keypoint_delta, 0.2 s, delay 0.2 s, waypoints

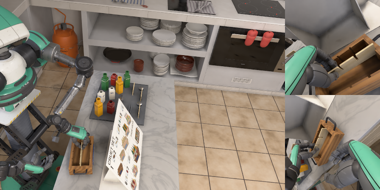R -362 1093 782, 30 7 95, 63 74 -26, 30, tips 15 24 125, 21 70 125, 4 69 125, -12 70 122, -28 72 109. L -220 1158 886, 9 100 0, -99 9 -7, 0, tips 15 -39 124, 24 -53 125, 5 -53 125, -10 -43 56, -22 -42 51. Base. Camera 1232, 6 66 75, 100 -9 0

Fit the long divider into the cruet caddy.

R501499500495499502501506499t500500500m500500500r500500500l500499500 L502526499498499502498499502t502481492i498510496m500509495r500500500l500500500 B500500500
